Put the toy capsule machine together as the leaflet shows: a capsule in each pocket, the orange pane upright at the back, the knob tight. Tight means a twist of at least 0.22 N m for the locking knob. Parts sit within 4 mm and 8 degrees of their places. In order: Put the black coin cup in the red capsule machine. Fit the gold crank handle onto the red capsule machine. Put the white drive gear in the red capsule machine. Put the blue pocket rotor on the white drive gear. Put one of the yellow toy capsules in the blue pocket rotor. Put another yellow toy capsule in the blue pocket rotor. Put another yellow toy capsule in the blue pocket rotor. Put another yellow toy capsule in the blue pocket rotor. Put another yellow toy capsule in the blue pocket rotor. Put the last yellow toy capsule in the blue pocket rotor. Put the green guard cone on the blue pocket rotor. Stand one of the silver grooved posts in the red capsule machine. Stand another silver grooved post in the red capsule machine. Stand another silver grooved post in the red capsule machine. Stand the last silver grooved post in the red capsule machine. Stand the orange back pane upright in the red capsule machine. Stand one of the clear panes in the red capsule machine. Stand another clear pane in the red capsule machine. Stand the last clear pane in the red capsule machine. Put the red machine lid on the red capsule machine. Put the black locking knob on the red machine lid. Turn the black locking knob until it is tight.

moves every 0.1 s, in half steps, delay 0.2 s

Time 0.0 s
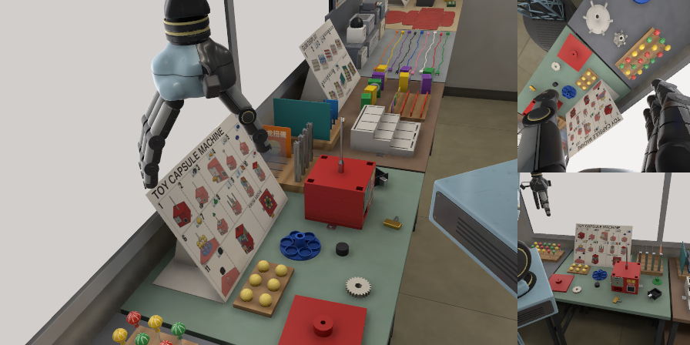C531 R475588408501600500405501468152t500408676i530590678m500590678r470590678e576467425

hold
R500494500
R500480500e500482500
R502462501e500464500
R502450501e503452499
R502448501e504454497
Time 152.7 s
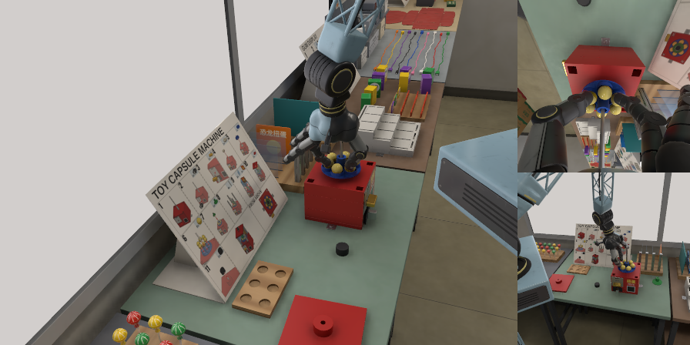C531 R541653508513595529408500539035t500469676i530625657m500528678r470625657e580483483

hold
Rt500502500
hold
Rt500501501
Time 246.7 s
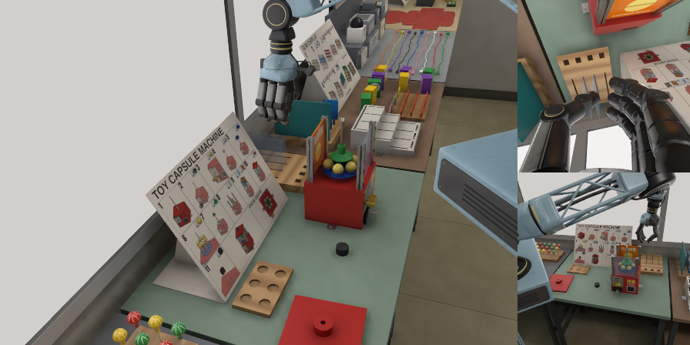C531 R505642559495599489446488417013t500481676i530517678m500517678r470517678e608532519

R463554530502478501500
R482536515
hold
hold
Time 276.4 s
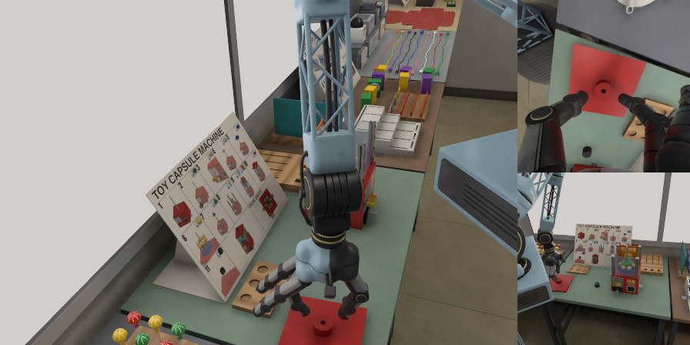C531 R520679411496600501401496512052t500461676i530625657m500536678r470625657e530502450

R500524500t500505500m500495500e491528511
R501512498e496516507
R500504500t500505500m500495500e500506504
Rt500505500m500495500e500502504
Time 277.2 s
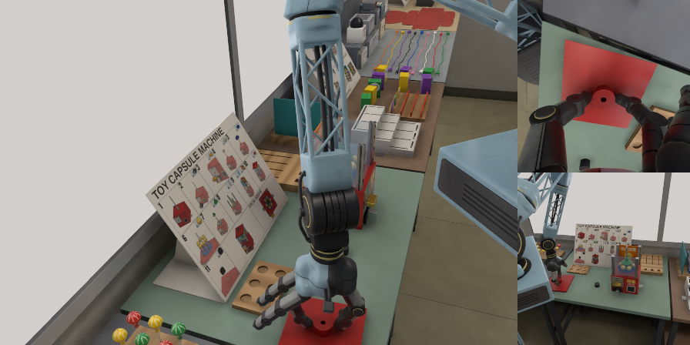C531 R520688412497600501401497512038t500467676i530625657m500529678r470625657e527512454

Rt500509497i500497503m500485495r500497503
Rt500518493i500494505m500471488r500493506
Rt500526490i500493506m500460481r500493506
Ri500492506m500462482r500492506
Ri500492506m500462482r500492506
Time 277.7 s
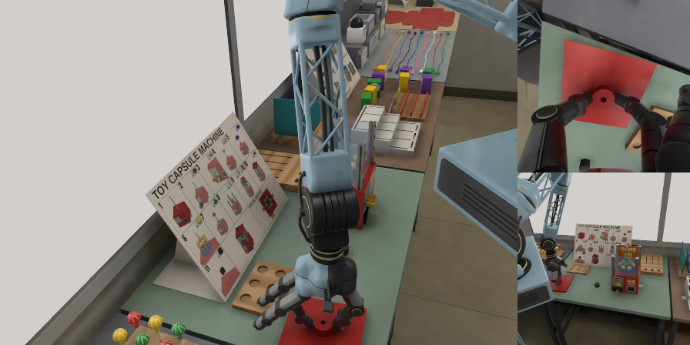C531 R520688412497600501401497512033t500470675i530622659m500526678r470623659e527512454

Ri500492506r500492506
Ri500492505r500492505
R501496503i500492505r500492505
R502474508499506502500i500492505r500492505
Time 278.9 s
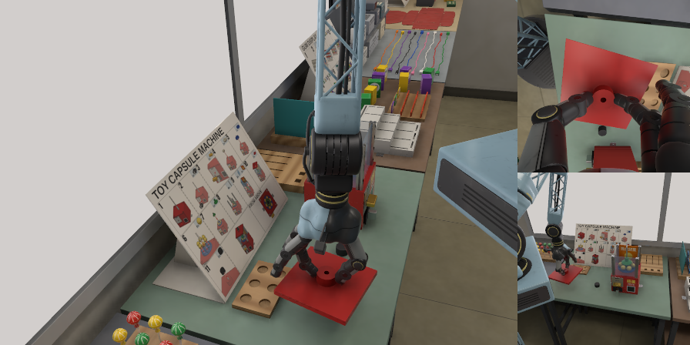C531 R524666428496600502408496539031t500471675i530596676m500525677r470598675e545487453

R517438564501528498500e580452522
R518438563501528498500e582456521
R517434567500528500500e584452513
R519428573500532500500e588452503
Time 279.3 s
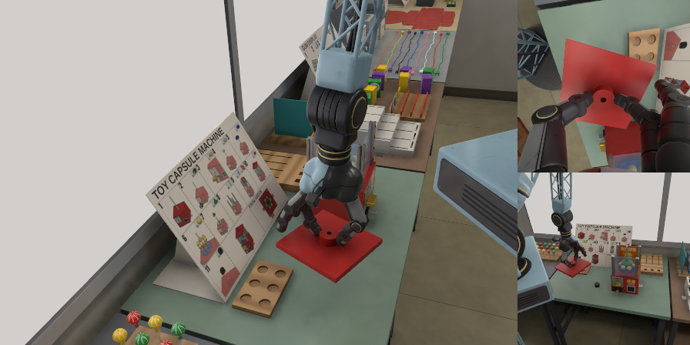C531 R527653441497600502418496557031t500471675i530595676m500525677r470596676e560473453

R519424580500534500500e585452495
R522424583499536497500e582456489
R520426587498538499500
R519428589500538500500
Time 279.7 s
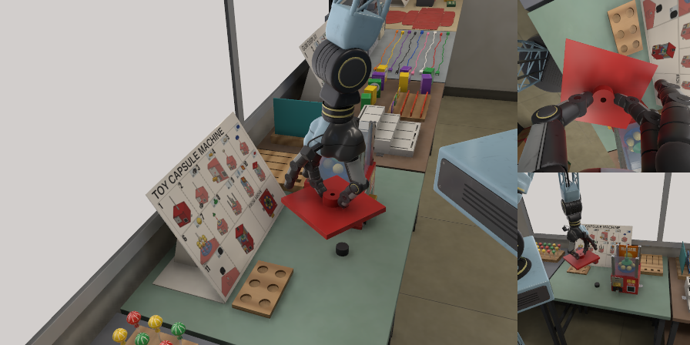C531 R531638455498600503433496574031t500471675i530595676m500525677r470596676e577463454

R521432592500540500500
R522436591500540500500
R521446592500540500500
R523456593501540498500
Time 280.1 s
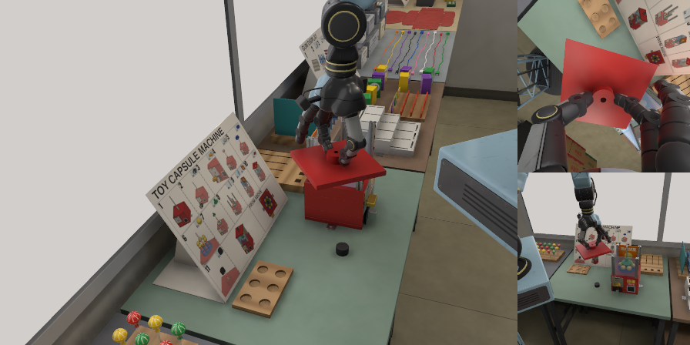C531 R535624473499600503455497589031t500471675i530595676m500525677r470596676e593456453

R523472593499540497500
R521486592500540500500
R523502593500540500500
R522510591500538500500
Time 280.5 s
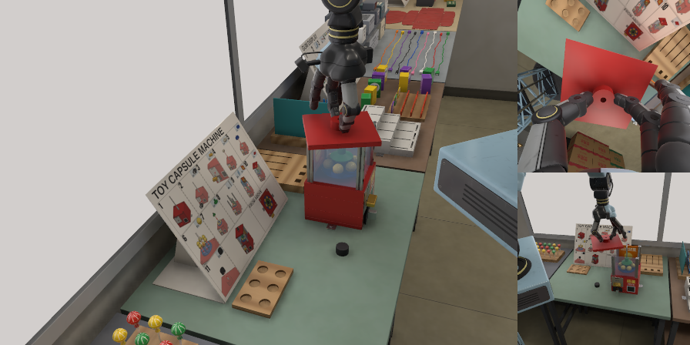C531 R539614492500600503482497598031t500471675i530595676m500525677r470596676e600455454

R519516584501536498500e496526544
R518518574503534499500
R511514550503522499500
R506504522
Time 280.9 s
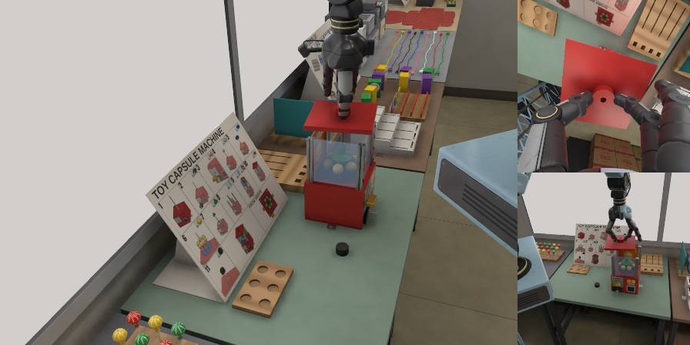C531 R543616511501600502510498599031t500471675i530595676m500525677r470596676e600459462

hold
R499498497502500501500
hold
hold
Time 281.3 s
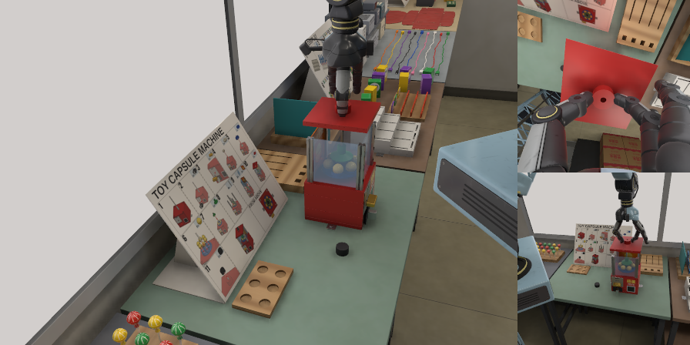C531 R545618517502600503520497598031t500471675i530595676m500525677r470596676e600461465

R500498500
hold
hold
R500502500
R500504500
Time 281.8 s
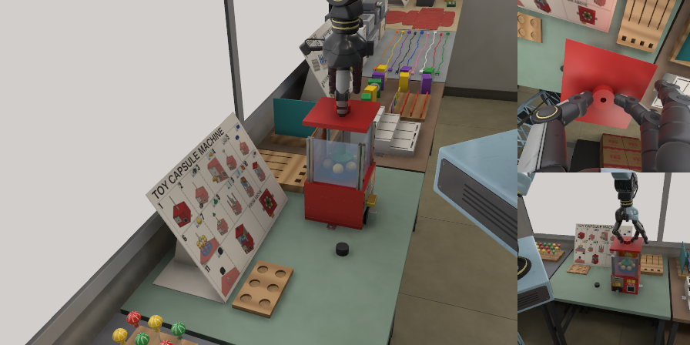C531 R545618517501600503520497598031t500471675i530595676m500525677r470596676e600461465

R503506499500498500500
R502506501
R502506501500498500500
R500506500
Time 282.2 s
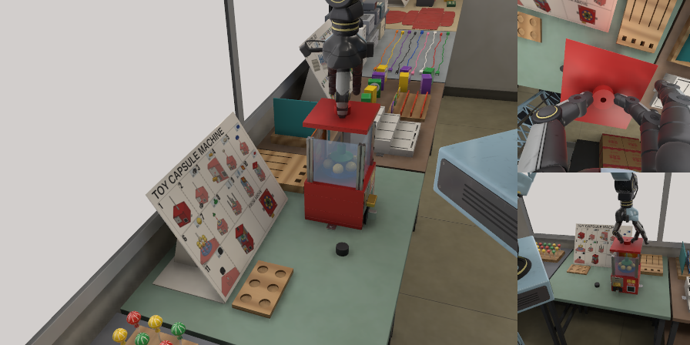C531 R545619517501600503519497598031t500471675i530595676m500525677r470596676e599462465

R501506498500498500500
R501508498
R502508501
R500510500
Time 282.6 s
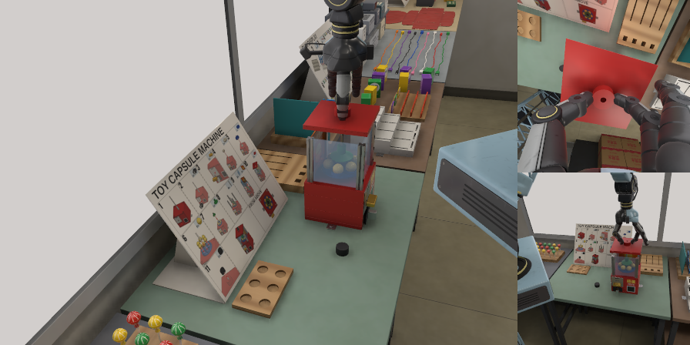C531 R545620517501600503518497598031t500471675i530595676m500525677r470596676e599462466

R500510500
R500510500
R500508500
R500508500
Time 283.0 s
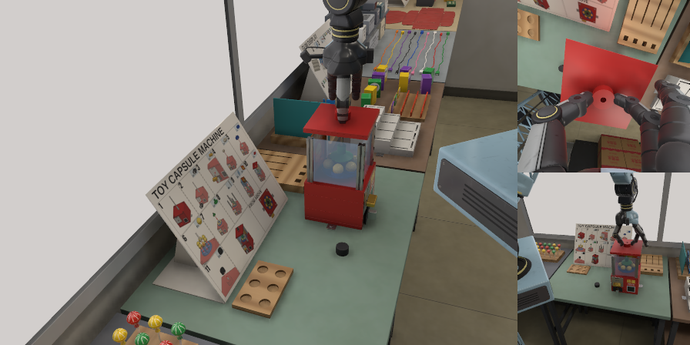C531 R545623517501600503518497598031t500471675i530595676m500525677r470596676e598463468

R500498500
hold
hold
hold
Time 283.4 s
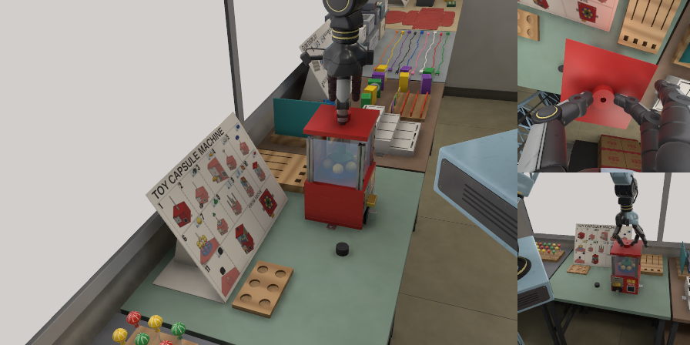C531 R545623517501600503518497598031t500471675i530595676m500525677r470596676e598464468

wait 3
R502502501
R502506501
R500498500
hold
R500500500
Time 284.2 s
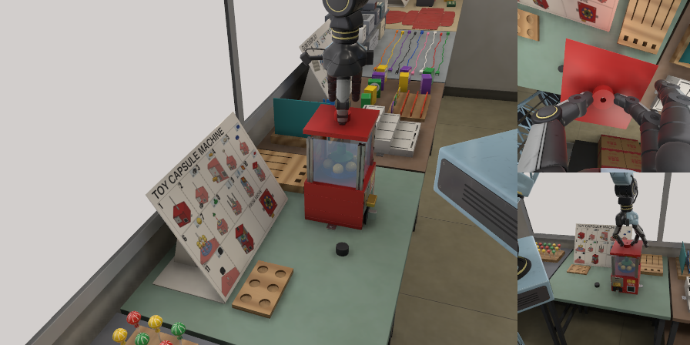C531 R545623517501600503518497598031t500471675i530595676m500525677r470596676e598464468

hold
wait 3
R503502499
R503506499
R502510501
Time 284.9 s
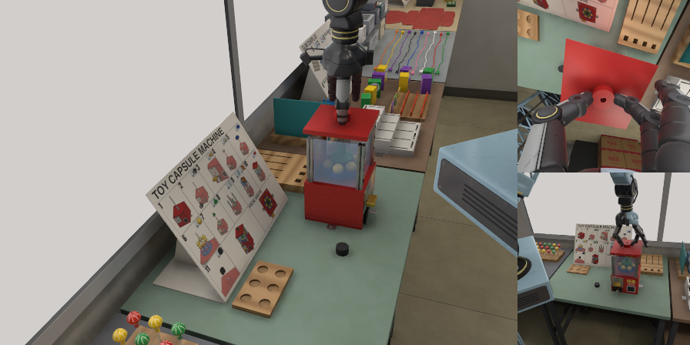C531 R545623517501600503518497598031t500471675i530595676m500525677r470596676e598464468

R500498500
hold
R500500500
hold
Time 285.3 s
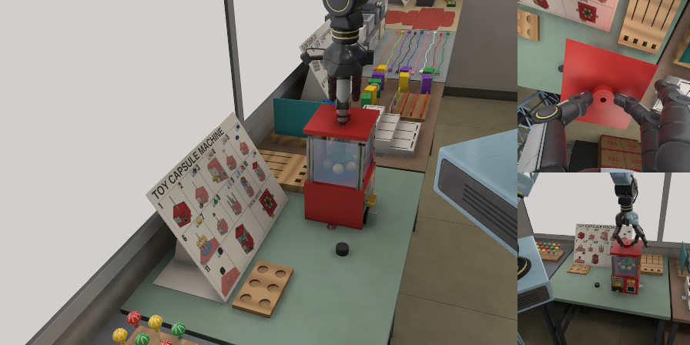C531 R545623517501600503518497598031t500471675i530595676m500525677r470596676e598464468

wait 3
R502502501
R502506501
R502510501
R500498500
hold
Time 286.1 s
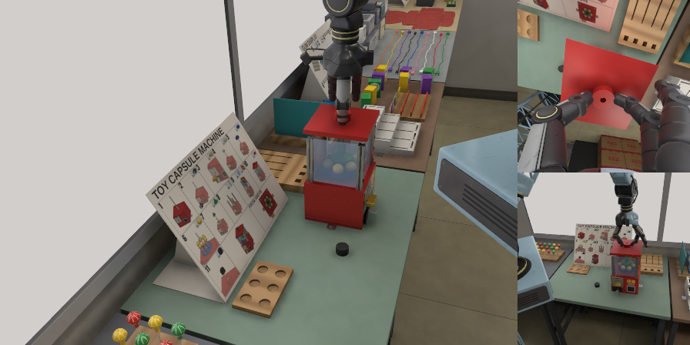C531 R545623517501600503518497598031t500471675i530595676m500525677r470596676e598464468

R500500500
hold
hold
hold
hold
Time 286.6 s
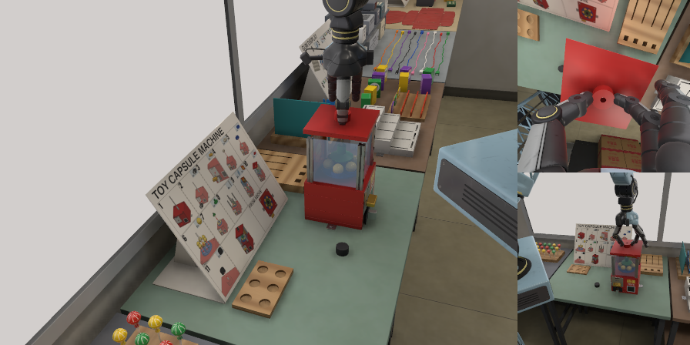C531 R545623517501600503518497598031t500471675i530595676m500525677r470596676e598464468

R500500500498500499500
hold
R500502500497500501500
R501506498
R500508500
R500508500
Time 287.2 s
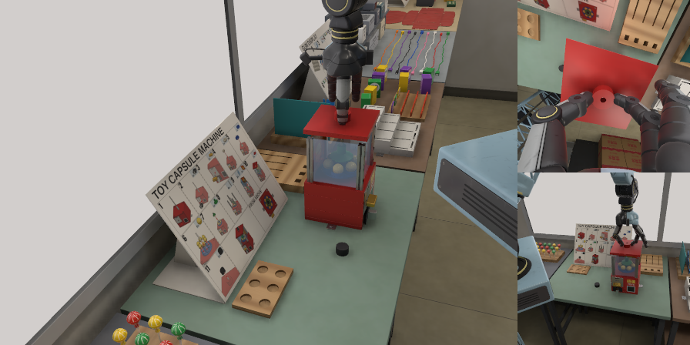C531 R545623517501600502518498598031t500471675i530595676m500525677r470596676e598464469

R500508500
R500508500
R500508500t500526490m500463483r500499500
R500506500
